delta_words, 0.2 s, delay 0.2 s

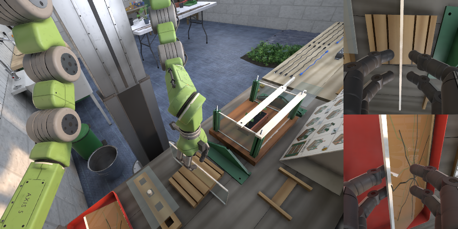R -319 596 60, 27 94 21, 74 -34 58, 28, tips 18 -22 147, 18 21 147, -18 22 146, -18 -24 146. L -5 500 294, 0 100 0, 75 0 66, 20, tips 18 18 147, 18 -17 147, -18 -17 146, -18 17 146. Base. Camera 661, -11 68 73, 99 17 0

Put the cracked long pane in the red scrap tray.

R left 3 down 24 near 2 tipnear 1 tipleft 2 open 17t500490499i500508500m500507500r500494500 L right 0 open 1t500500500i500500500m500500500r500500500 B500500500
